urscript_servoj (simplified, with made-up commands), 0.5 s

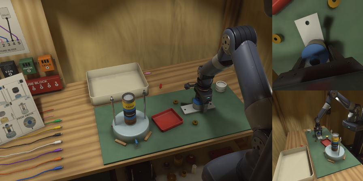R joints 4 64 75 0 41 -94, 571 -33 827, 0 0 -100, 100 0 0, 75. Torso joints 582. Base. Camera -299 498 1761, 75 -16 -64, -24 -97 -5
servoj([0.0662, 1.1143, 1.3135, 0.0060, 0.7120, -1.6441])
rq_move(80)
set_torso([0.582])
set_base([0.000, 0.000, 0.0000])

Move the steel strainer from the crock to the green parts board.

servoj([0.0474, 0.9414, 1.3523, 0.0051, 0.8461, -1.6243])
